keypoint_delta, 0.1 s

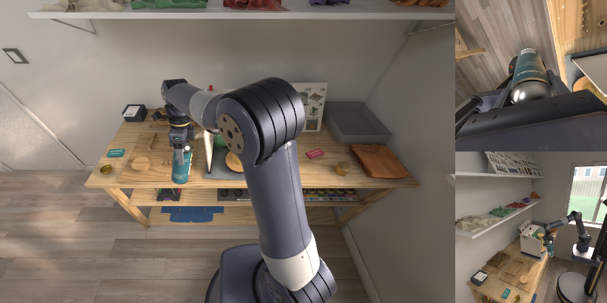R -157 480 401, -6 97 -23, 2 23 97, 65. Base. Head 0 49. Camera 786, 0 75 66, 100 0 0

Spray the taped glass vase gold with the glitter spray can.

R545504487521501506498498485 B500500500
